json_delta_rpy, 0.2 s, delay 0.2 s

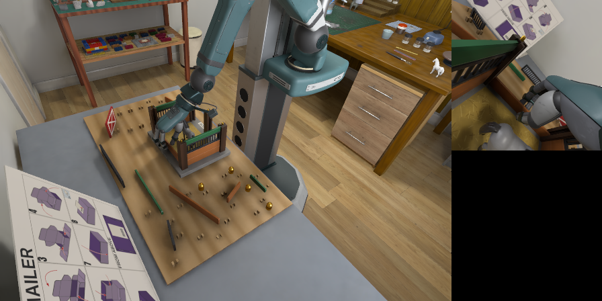R 42 -558 49, -9 -11 -99, 7 -99 10, 13, tips 15 33 124, 24 61 126, 6 61 126. Base. Camera 651 -785 653, -56 43 -70, 56 83 6

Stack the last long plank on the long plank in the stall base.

{"arm": {"position": {"x": 1.5, "y": 0.5, "z": 28.2}}}
